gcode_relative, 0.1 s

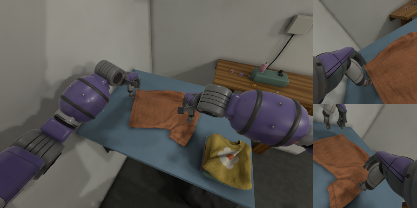R 519 -67 97, 4 1 -100, 98 19 4, 52, tips 15 13 124, 21 80 125, 4 80 125, -12 81 122. L 627 181 92, 9 -5 -99, -99 11 -10, 52, tips 15 -13 124, 21 -80 125, 4 -81 125, -13 -81 121. Base. Head 8 48. Camera 152 11 544, 66 9 -74, 14 -99 0

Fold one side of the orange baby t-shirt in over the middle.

T1 G91 G1 X-6.4 Y1.7 Z-1.2 A0.6 B0.2 C-1.8 S51.8
T2 G91 G1 X-10.9 Y-0.5 Z0.0 A-0.2 B0.3 C-0.4 S52.4
